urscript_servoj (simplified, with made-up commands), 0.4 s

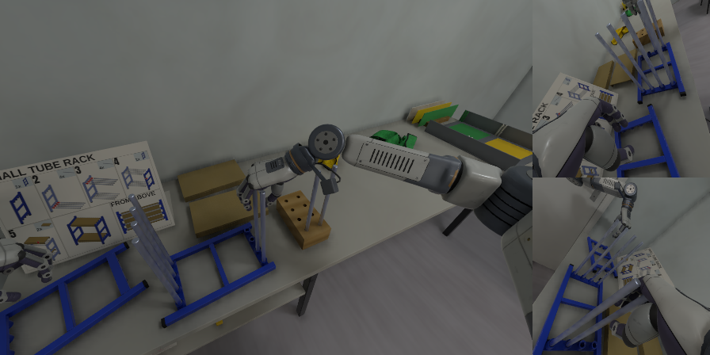R joints 83 35 -84 101 114 -50 -45, 486 22 233, 5 25 -97, -14 96 25, 23, tips 15 29 124, 24 66 125, 6 67 125, -10 42 60, -22 40 54. L joints -46 52 66 125 95 -83 -31, 305 454 207, 0 0 -100, -83 56 0, 30, tips 16 -24 124, 24 -70 126, 6 -70 125, -10 -40 66, -21 -39 60. Torso joints 663. Base. Camera 128 -1 633, 75 0 -66, 0 -100 0
right: servoj([1.4435, 0.6172, -1.4579, 1.7553, 1.9978, -0.8689, -0.7878])
right: rq_move(194)
right: set_thumb([0.015, 0.029, 0.124])
right: set_index([0.024, 0.066, 0.125])
right: set_middle([0.006, 0.067, 0.125])
right: set_ring([-0.010, 0.042, 0.060])
right: set_little([-0.022, 0.040, 0.054])
left: servoj([-0.7983, 0.9142, 1.1445, 2.1803, 1.6600, -1.4492, -0.5385])
left: rq_move(175)
left: set_thumb([0.016, -0.024, 0.124])
left: set_index([0.024, -0.070, 0.126])
left: set_middle([0.006, -0.070, 0.125])
left: set_ring([-0.010, -0.040, 0.066])
left: set_little([-0.021, -0.039, 0.060])
set_torso([0.663])
set_base([0.000, 0.000, 0.0000])

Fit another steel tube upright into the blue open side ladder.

right: servoj([1.4856, 0.6060, -1.4407, 1.7544, 2.0063, -0.9309, -0.7360])
right: rq_move(193)
right: set_thumb([0.015, 0.027, 0.124])
right: set_index([0.024, 0.065, 0.125])
right: set_middle([0.007, 0.067, 0.125])
right: set_ring([-0.010, 0.040, 0.066])
right: set_little([-0.022, 0.041, 0.058])
left: servoj([-0.7977, 0.9158, 1.1496, 2.1806, 1.6632, -1.4531, -0.5362])
set_torso([0.661])
set_base([0.000, 0.000, 0.0001])
